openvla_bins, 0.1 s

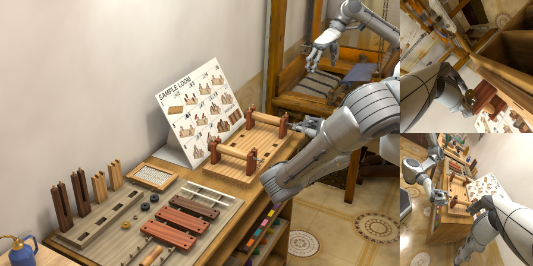R 487 -262 1759, 2 87 50, -88 25 -40, 104, tips 9 -10 133, 26 112 135, 6 113 135, -10 43 72. L 359 -31 1687, -85 -25 47, -52 20 -83, 8, tips 17 -33 123, 18 -67 124, 7 -48 72, -11 -45 65. Base. Camera 1678, -2 -86 -51

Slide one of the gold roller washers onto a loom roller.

128 128 128 128 128 128 255 128 128 128 128 128 128 128 128 128 128 128 128 129 128 128 125 128 121 0 128 128 128 128 128 128 128 128 128 128 128 128 128 128 128
